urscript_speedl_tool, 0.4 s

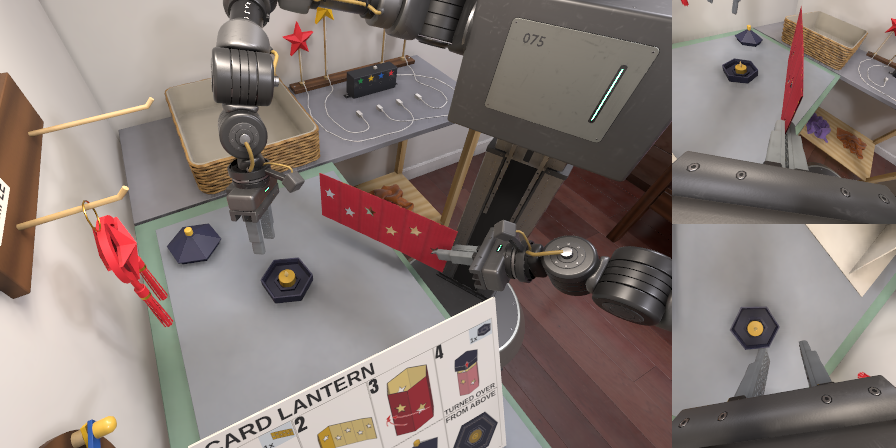R -142 523 415, 5 95 -29, -19 -28 -94, 40. L 204 558 407, -71 50 49, 57 0 83, 1. Base. Camera 717, -1 76 65, 100 1 0

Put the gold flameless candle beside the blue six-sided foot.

speedl(in_tool([-0.022, 0.000, -0.159, 0.22, 0.02, -1.62]), a=5) # right
rq_move(161) # right
speedl(in_tool([0.098, -0.024, 0.084, 0.04, 0.00, -0.03]), a=5) # left
rq_move(255) # left
set_base([0.000, 0.000, 0.000])
